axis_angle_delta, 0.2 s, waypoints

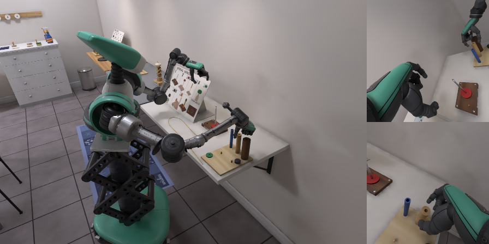R 646 -121 134, -17 27 -95, 86 52 0, 29, tips 15 16 124, 15 77 125, 6 44 74, -10 40 66, -22 40 59. L 497 223 307, 31 -8 -95, -86 40 -31, 43, tips 15 -7 120, 15 -87 121, 6 -43 75, -10 -40 66, -21 -39 60. Base. Camera 295 -1117 840, 5 85 -52, 100 -9 -4

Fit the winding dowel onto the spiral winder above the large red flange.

right position: 0.0 0.0 -0.8; rotation: 0.05 -0.76 -0.65 0.1; gripper: 2.9; thumb: 0.0 0.0 0.0; index: 0.0 0.1 0.0; middle: 0.0 0.0 0.0; ring: 0.0 0.0 -0.1; little: 0.0 0.0 -0.1
left position: -0.1 -0.1 0.0; rotation: -0.95 0.01 0.32 0.3; gripper: 4.3; thumb: 0.0 0.0 0.0; index: 0.0 0.0 0.0; middle: 0.0 0.0 0.0; ring: 0.0 0.1 0.0; little: 0.0 0.0 0.0
base: 0.0 0.0 0.0
